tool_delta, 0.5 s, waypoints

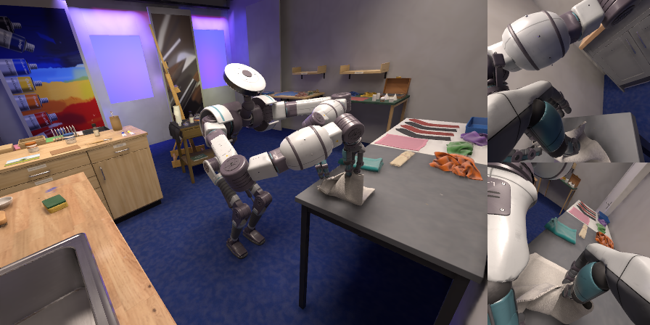R 428 472 871, -2 100 -3, 76 4 65, 0, tips 21 48 154, 30 66 155, 4 63 155. L 316 482 905, 20 93 -29, 22 25 94, 60, tips 21 -18 153, 30 -97 155, 6 -98 155. Base. Camera 1407, -3 41 91, 100 8 0

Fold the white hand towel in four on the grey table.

R499500500t504535485i499479490m502488494 L498500539500500500501t500500500i500500500m500500500 B500499500
